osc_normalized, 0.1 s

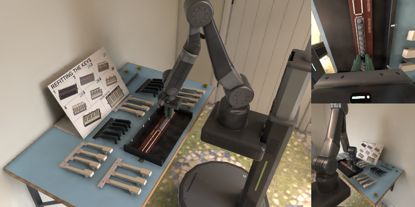R 356 89 31, 0 0 -100, 100 0 0, 13. Base. Camera -75 1109 1004, 35 -70 -63, -89 -45 1

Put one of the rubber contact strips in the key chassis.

[0.001, -0.001, -0.002, 0.000, 0.000, 0.000, 0.49, 0.000, 0.000, 0.000]
